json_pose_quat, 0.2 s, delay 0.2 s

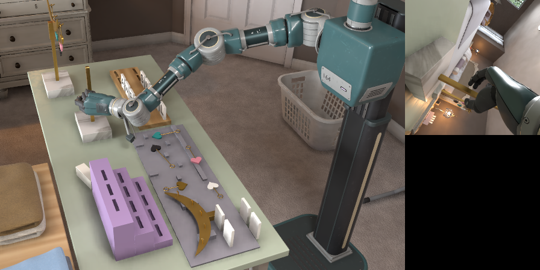R 734 -456 906, -8 -99 -15, 100 -8 2, 33, tips 15 23 125, 24 70 125, 6 71 125, -10 41 66, -21 39 60. Base. Camera 1089 936 1786, -40 -70 -59, -88 47 5
{"arm": {"position": [0.734, -0.456, 0.906], "rotation": [0.446, 0.561, 0.510, -0.476], "gripper": 0.033, "thumb": [0.015, 0.023, 0.125], "index": [0.024, 0.070, 0.125], "middle": [0.006, 0.071, 0.125], "ring": [-0.010, 0.041, 0.066], "little": [-0.021, 0.039, 0.060]}, "base": [0.000, 0.000, 0.000]}

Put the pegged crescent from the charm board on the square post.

{"arm": {"position": [0.734, -0.452, 0.906], "gripper": 0.032, "thumb": [0.016, 0.023, 0.124], "little": [-0.021, 0.039, 0.059]}}
